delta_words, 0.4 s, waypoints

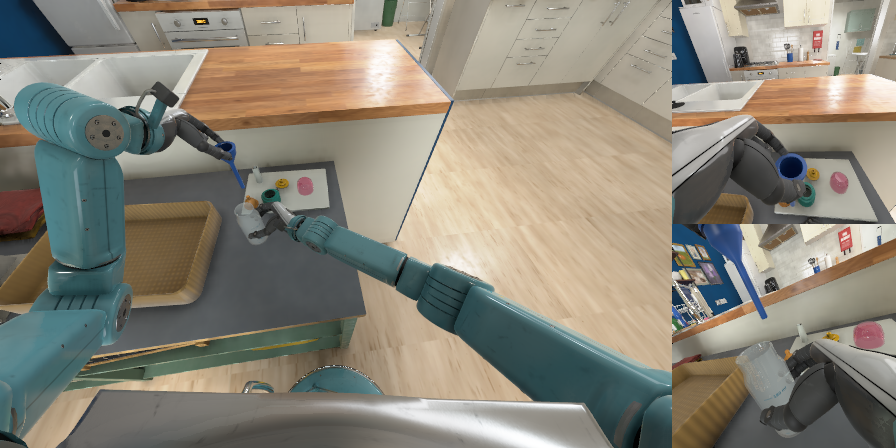R -223 501 357, -89 45 -11, -11 1 99, 50, tips 16 13 125, 22 78 125, 4 79 125. L -240 288 404, 52 80 31, 50 2 -87, 25, tips 16 -19 124, 16 -72 125, 6 -45 63. Base. Camera 562, 0 81 58, 100 0 0

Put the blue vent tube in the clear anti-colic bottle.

R down 1 tipaway 0 close 15t504546484i498468490m500482495 L right 9 down 13 near 50 tipnear 1 cw 8 close 15t501487498i501512497m500500500
